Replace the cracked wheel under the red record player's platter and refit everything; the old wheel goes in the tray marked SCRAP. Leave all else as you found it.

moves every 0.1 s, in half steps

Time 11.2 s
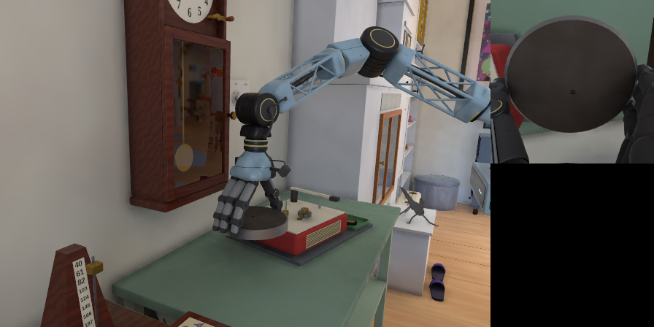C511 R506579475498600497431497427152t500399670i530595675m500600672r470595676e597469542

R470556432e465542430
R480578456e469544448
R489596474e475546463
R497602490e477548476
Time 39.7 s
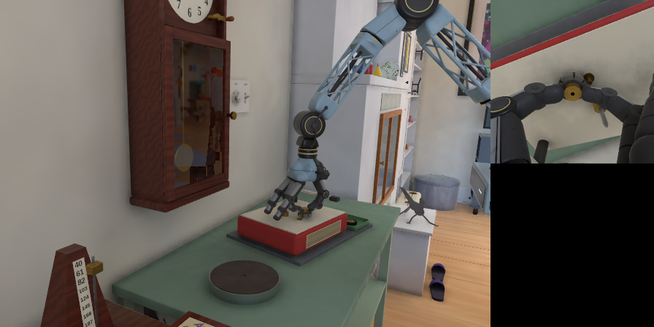C511 R550591536500600500411500454022t500477657i530615665m500522660r470616664e625435546

R502500499500398500500i500492505m500492497r500492505
R502500499498392501500t500503499i500493505m500491496r500492505
R502498499498390501500i500495503r500492505
R503498501498392501500i500495503r500492504
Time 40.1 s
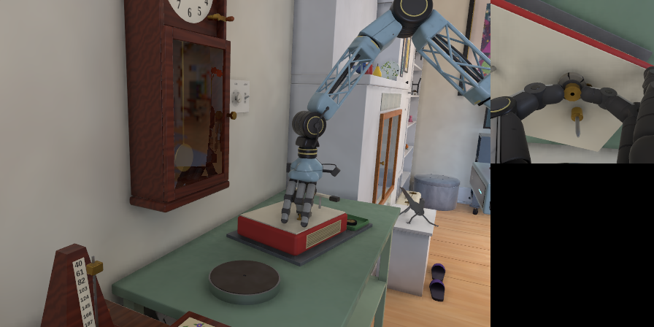C511 R550591536500600500466500406021t500477657i530607671m500521660r470606670e626438557

R502498499500394500500t500505499i500498501m500490496r500492504e507520548
R503498501498396501500i500497501r500493504
R500500500498396501500i500497501
R501500502498402501500t500505498i500496502r500495503
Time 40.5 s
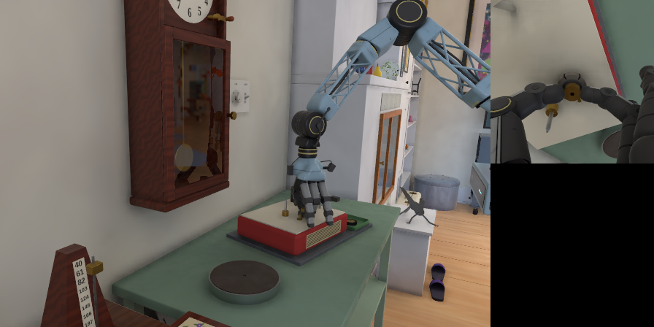C511 R550591536500600500539500408020t500477657i530602673m500521660r470598675e627443568

R501500502500410500500i500495502m500490495
R503498501500434500500t500502499i500498501m500495498r500499500
R501498502498466501500t500499500i500502499m500499500r500502499
Rm500501500
